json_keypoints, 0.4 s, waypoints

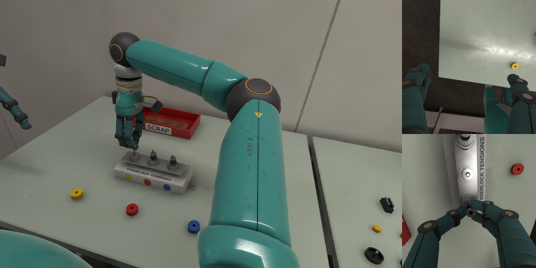R 516 27 108, -4 1 -100, -99 12 5, 5, tips 0 -12 145, 12 11 146, -12 11 146. L 430 318 180, 0 0 -100, 0 -100 0, 126, tips 0 75 145, 12 -74 147, -12 -74 147. Base. Camera 27 -204 482, 83 9 -55, 15 -99 6
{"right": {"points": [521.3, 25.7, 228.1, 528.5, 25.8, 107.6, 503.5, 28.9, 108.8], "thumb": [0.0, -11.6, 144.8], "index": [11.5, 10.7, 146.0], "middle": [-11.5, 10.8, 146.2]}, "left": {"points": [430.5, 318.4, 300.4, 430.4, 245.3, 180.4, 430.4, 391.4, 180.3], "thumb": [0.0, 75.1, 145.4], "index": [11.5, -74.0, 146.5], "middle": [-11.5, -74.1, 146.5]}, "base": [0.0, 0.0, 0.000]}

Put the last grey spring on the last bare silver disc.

{"right": {"points": [521.4, 25.4, 218.8, 526.2, 25.9, 98.4, 506.4, 28.4, 99.3], "thumb": [0.0, -5.0, 142.1], "index": [11.5, 6.0, 144.5], "middle": [-11.5, 5.0, 144.2]}}
